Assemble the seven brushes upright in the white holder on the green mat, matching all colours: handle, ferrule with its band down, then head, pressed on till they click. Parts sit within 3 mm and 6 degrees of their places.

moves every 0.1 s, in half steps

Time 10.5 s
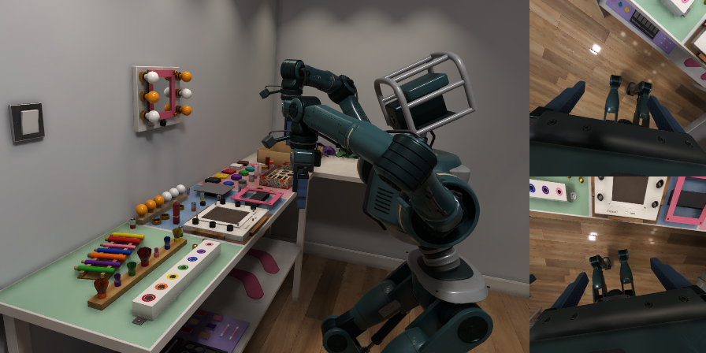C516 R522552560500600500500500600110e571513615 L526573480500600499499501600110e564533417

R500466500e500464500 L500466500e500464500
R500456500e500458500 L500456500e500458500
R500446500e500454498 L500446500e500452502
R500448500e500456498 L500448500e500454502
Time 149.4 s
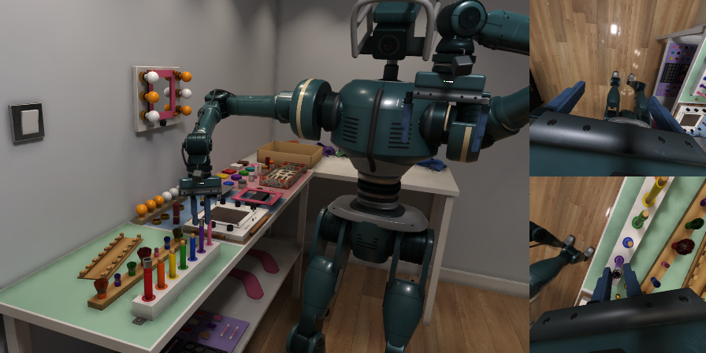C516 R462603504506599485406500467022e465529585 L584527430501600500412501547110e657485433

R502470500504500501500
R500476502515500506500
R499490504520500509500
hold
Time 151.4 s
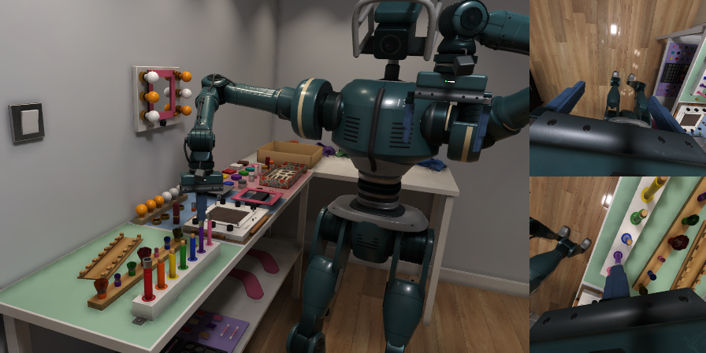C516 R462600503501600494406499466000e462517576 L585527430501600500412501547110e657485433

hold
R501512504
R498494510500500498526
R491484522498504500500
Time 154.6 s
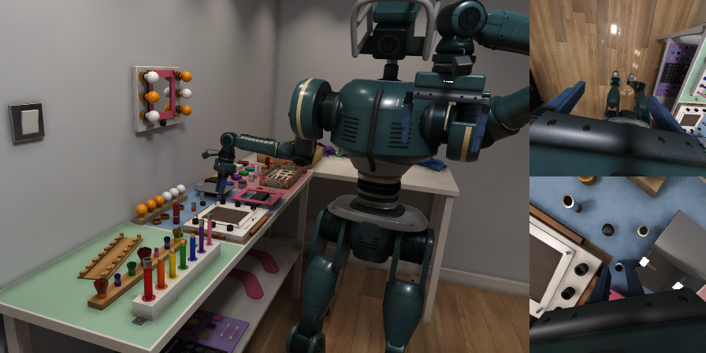C516 R461622632485599492454500589026e541572612 L584527430501600500412501547110e657485433

hold
R500500500
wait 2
R500504500500488500497
R498508501500478500500
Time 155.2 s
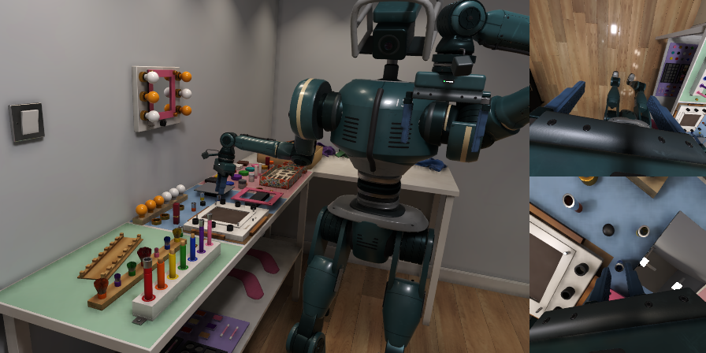C516 R461622632485599492453500588026e541572612 L584527430501600500412501547110e657485433

R497508503500472500500
R497510503500474500500
R500520502500482500500
R500530500
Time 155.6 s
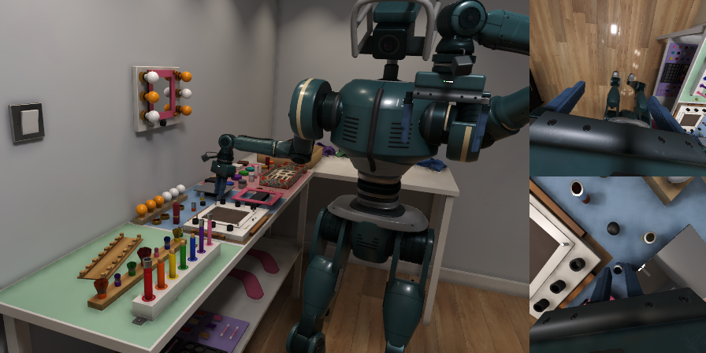C516 R461625632487599489437500578023e539571613 L584527430501600500412501547110e657485433

R500524500
R500512500
R500504500
hold
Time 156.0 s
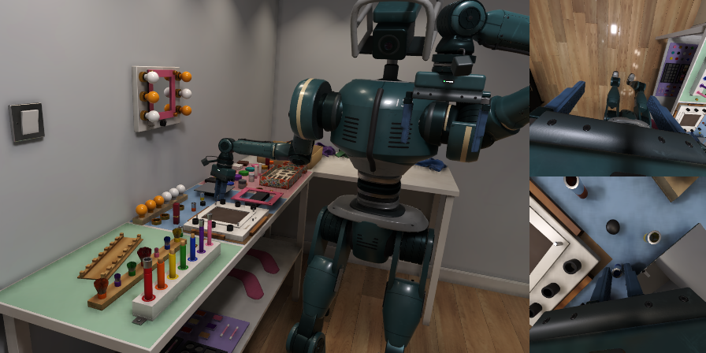C516 R461629632487599489436500577023e539572612 L584527430501600500412501547110e657485433

R500500500500500500477
hold
hold
hold
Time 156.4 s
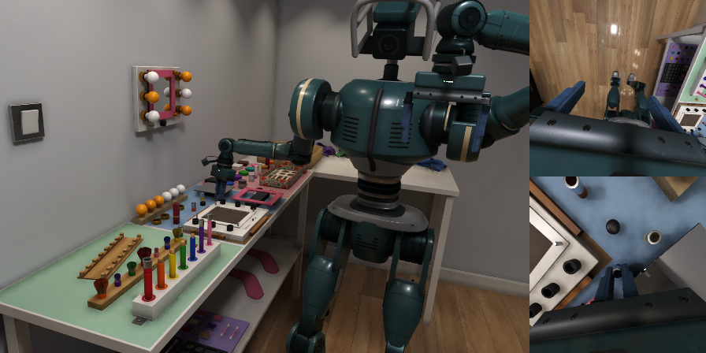C516 R461629632487599489436500577014e539572612 L584527430501600500412501547110e657485433

hold
hold
R500482500
R500458498500500502500e505496503
R500428498497500505500e507504498
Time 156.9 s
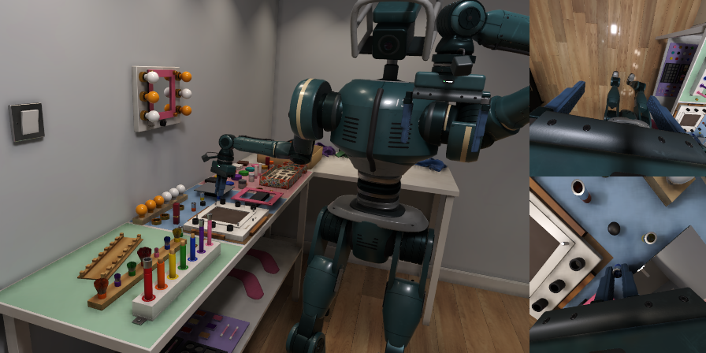C516 R461625632487599489436500577014e539571613 L584527430501600500412501547110e657485433

R501408494491500510500e509502498
R497400479487496513500e507494504
R492404457487490513500
R481428425489480510500
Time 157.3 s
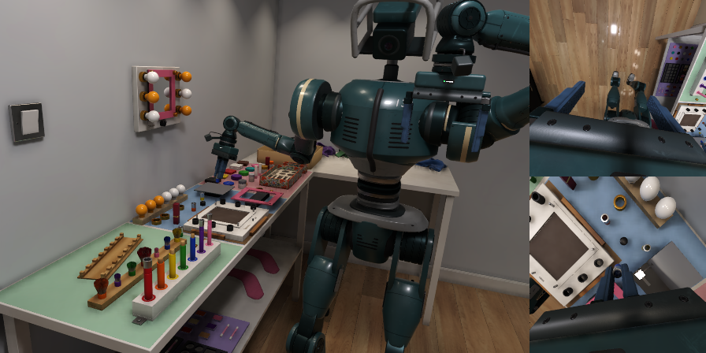C516 R460603626478596481433500574014e541571613 L584527430501600500412501547110e657485433

R474454403493470504500
R468472392496466501500e468498503
R467476389496468501500e462496505
R467478387496468501500
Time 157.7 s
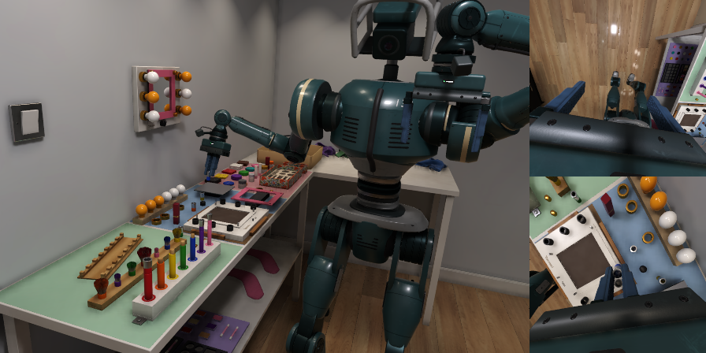C516 R453597603482595473418501557014e535570614 L584527430501600500412501547110e657485433

R469478390496468501500
R469476390495468503500
R468476392495468503500
R471478390495466503500
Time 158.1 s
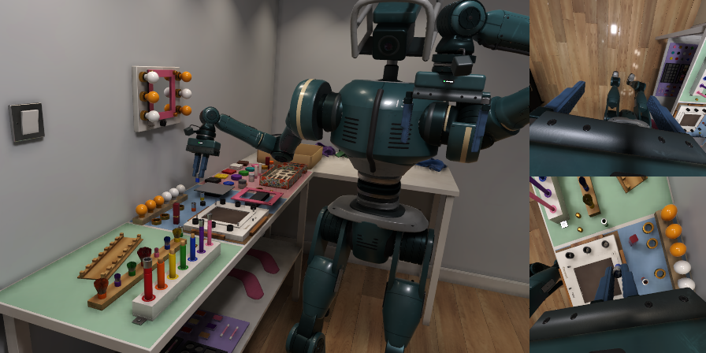C516 R447593583487594468408501539014e523570613 L584527430501600500412501547110e657486433

R473478389496466501500
R478480388496468501500
R485480390498468501500
R494484388499468504500
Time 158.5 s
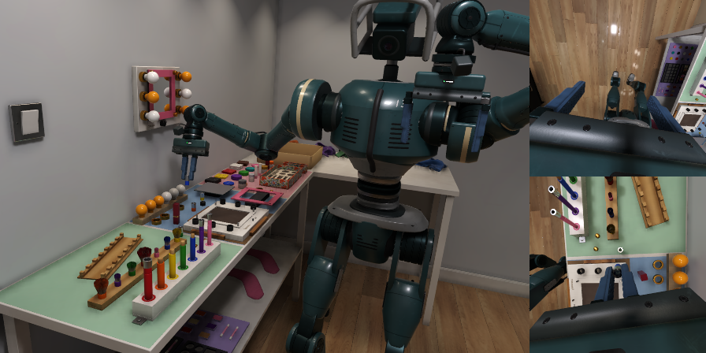C516 R442588557496593464401500513014e507568609 L584527430501600500412501547110e657486433

R501486385500468502500
R509490387504470501500
R516492389510472502500
R524494393512474503500
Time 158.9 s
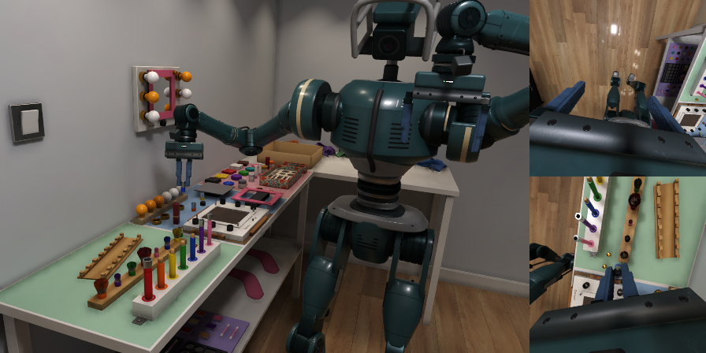C516 R444586536501594467400499494014e492563604 L584527430501600500412501547110e657486433

R530496392512474503500
R536498391510474502500
R538500394510474502500e421420452
R537500404510476502500e424400449
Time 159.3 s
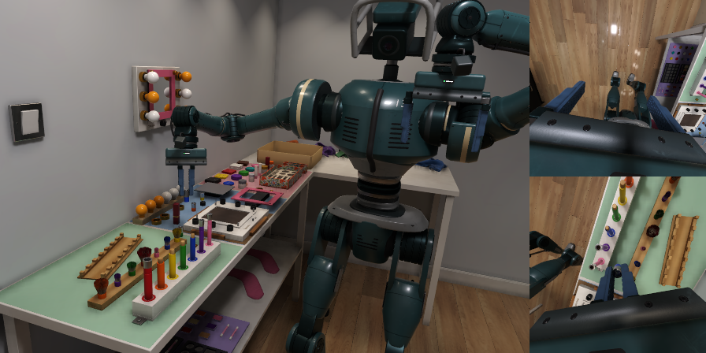C516 R450586513505597476403499475014e475550594 L584527430501600500412501547110e657485433

R533500413508480502500
R529506423506482501500
R525522430508484502500e452340408
R521538439506486499500
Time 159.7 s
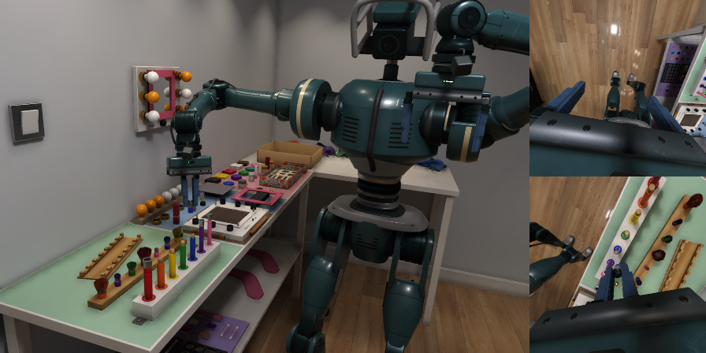C516 R456588497506598483408499462014e463521580 L584527430501600500412501547110e657485433

R516548459502492499500
R504540482
R500524498
hold
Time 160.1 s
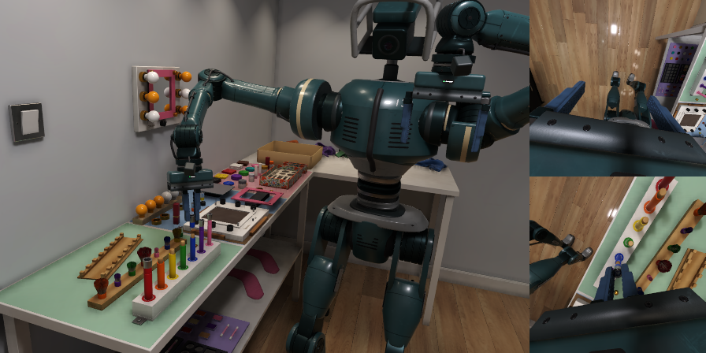C516 R458596492507599485409500458014e460512569 L584527430501600500412501547110e657485433

hold
hold
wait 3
R502510500
R502520500
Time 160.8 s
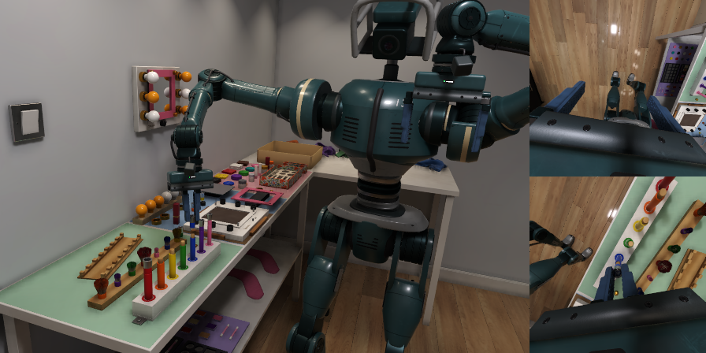C516 R458597492507599484409500458014e460512569 L584527430501600500412501547110e657485433

R502524500
R500522500
R500518500
R498516500
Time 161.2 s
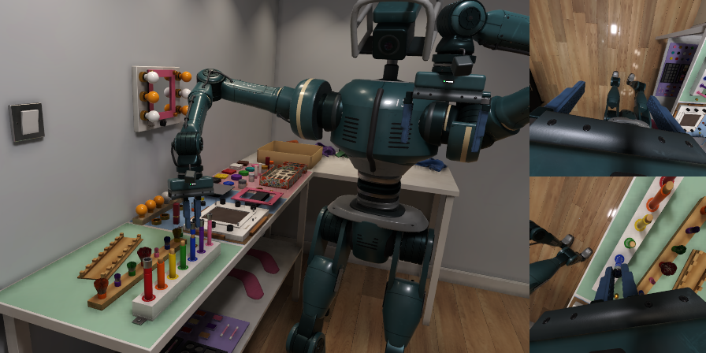C516 R459601492507599485409500458014e460512567 L584527430501600500412501547110e657485433

R498514500
R500514500
hold
R500504500
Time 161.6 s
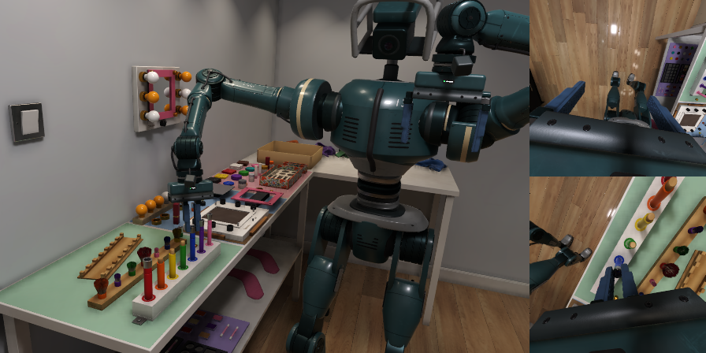C516 R459604492507599484409500458014e459512566 L584527430501600500412501547110e657485433

hold
R500504502
R500500500
hold
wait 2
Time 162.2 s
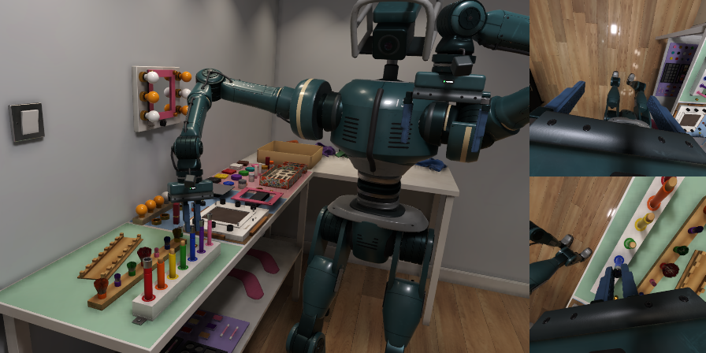C516 R459603492507599485409500458014e459512566 L584527430501600500412501547110e657485433

R500500500500500500510
R500500500500500500509
hold
hold
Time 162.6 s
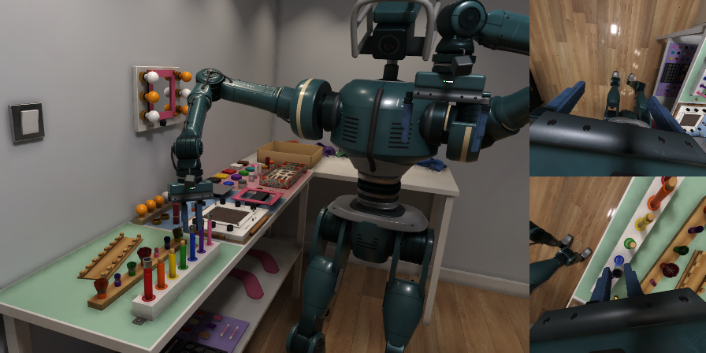C516 R459604492507599485409500458023e459512566 L584527430501600500412501547110e657485433

hold
R500486500
R500470500
R500470500509500504500
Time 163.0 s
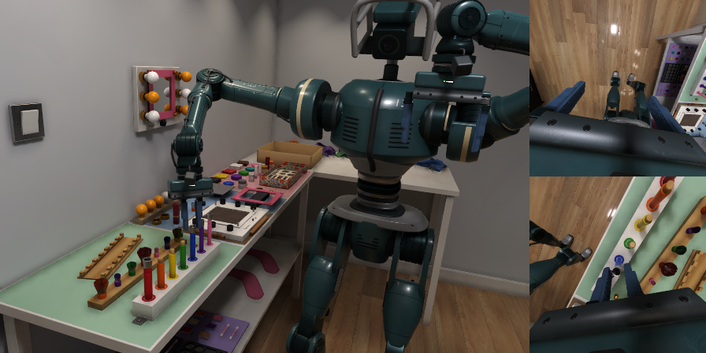C516 R459601492507599484409500458023e460512567 L584527430501600500412501547110e657485433

R500482502520500509500
R500494502520498509500
hold
hold
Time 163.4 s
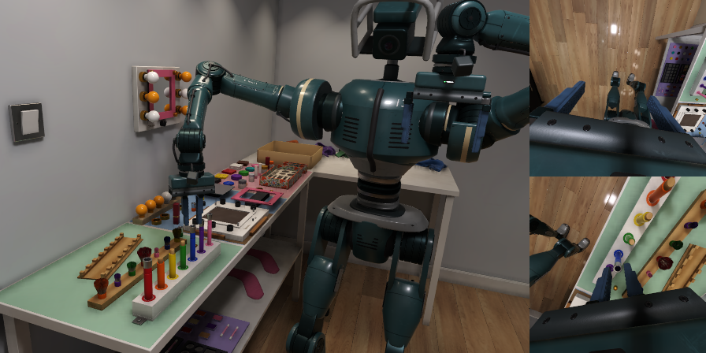C516 R459598492502600496410500457023e460507561 L584527430501600500412501547110e657485433

R500500500500500500477
hold
hold
hold
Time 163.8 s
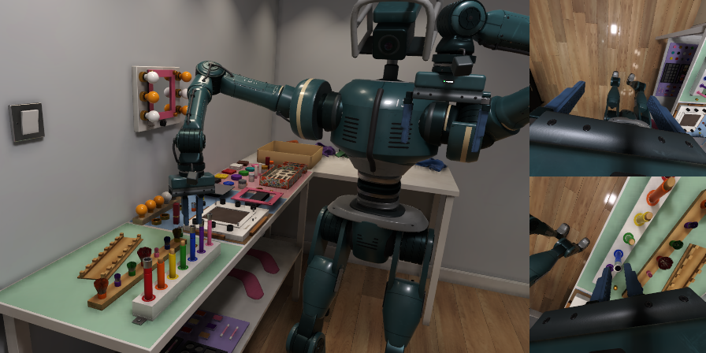C516 R459598492502600496409500457023e460507560 L584527430501600500412501547110e657485433

hold
hold
hold
hold
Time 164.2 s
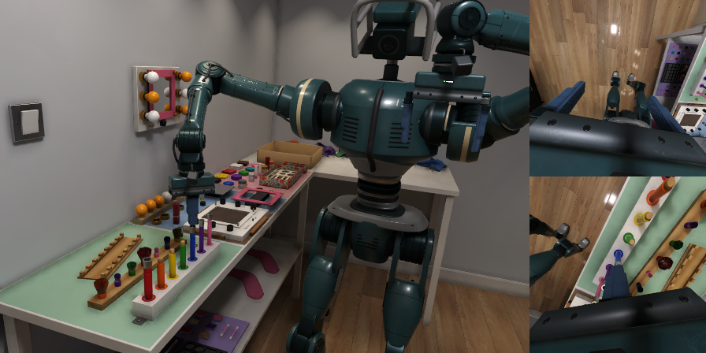C516 R459598492502600496410500457000e460507560 L584527430501600500412501547110e657485433

hold
R500508502
R500518502
R500526500
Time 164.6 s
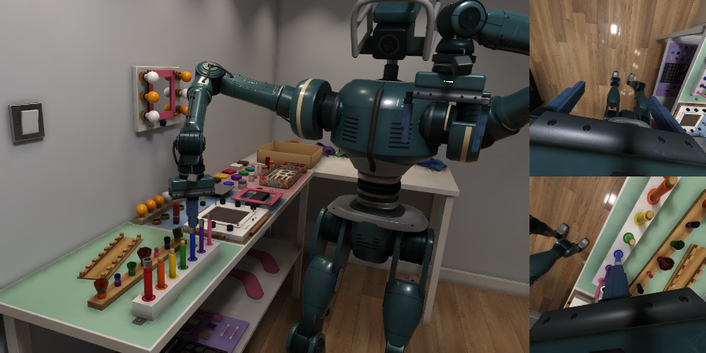C516 R458600492502600495410500457000e459507560 L584527430501600500412501547110e657485433

R500530500
R500532502
R499532504
hold
hold
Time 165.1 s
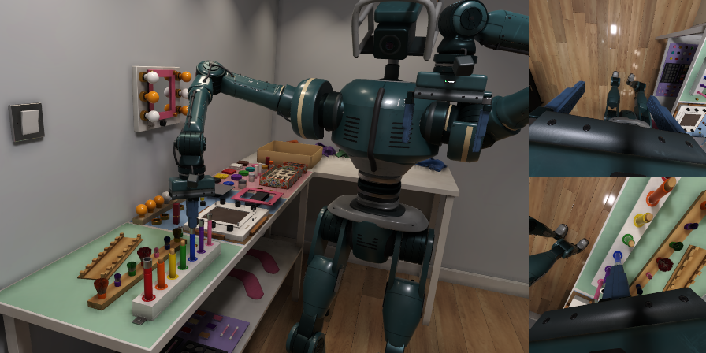C516 R459600491501600495410499457000e459507559 L585527430501600500412501547110e657485433

R501514506
R498496510500502498527
R490480524497506497500
R483468543492510498500
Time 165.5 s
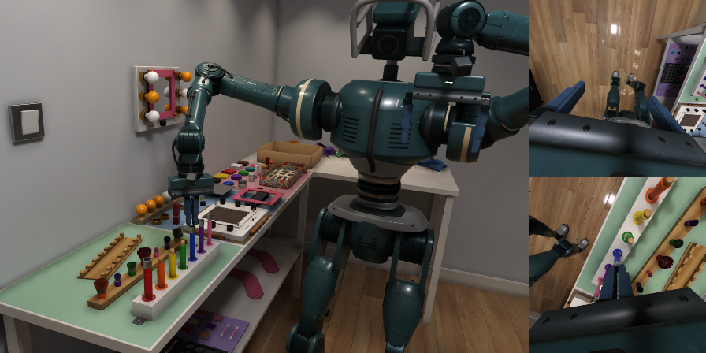C516 R458599493502600495409500458005e460508563 L584528430501600500412501547110e657486433

R480476557490512498500
R478494556488512497500
R477504554490512498500e542660599
R475506562488514497500e564666583
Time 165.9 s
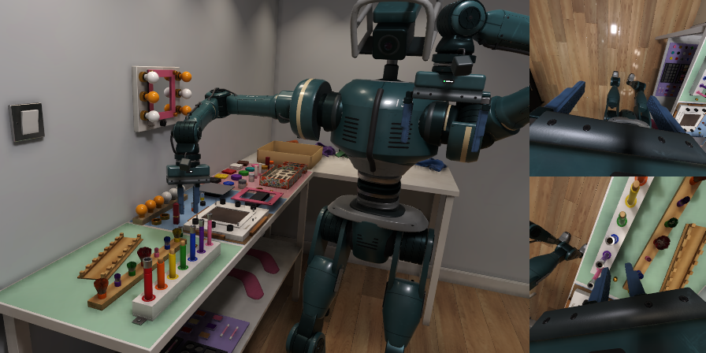C516 R453596505503599486405499467027e466532586 L584527430501600500412501547110e657485433

R466506582488518497500
R460508597486522497500
R459508603484524496500
R464508607484524496500
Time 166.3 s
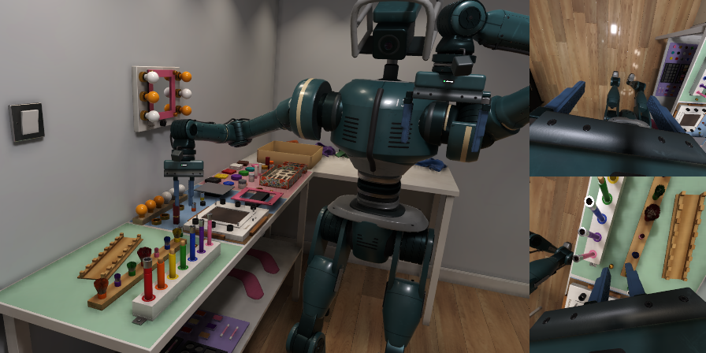C516 R446597524503597475402499482027e484557600 L584527430501600500412501547110e657485433

R468508606484524496500
R474508607488524497500
R478508610494526499500
R483508613500528500500
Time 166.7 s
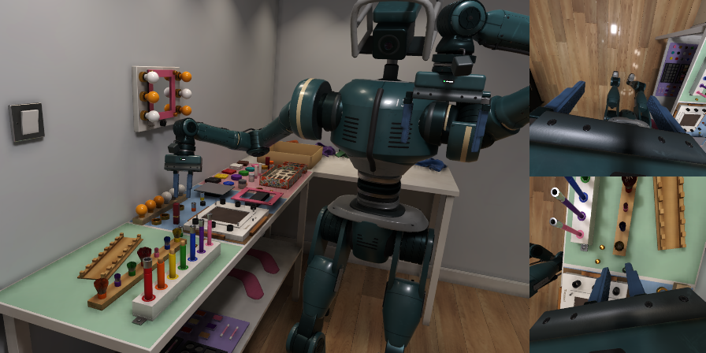C516 R441598546500594466400500499027e500565607 L584527430501600500412501547110e657485433

R487510614502530499500
R493512614504530499500
R498512611504530499500
R502512612505530497500
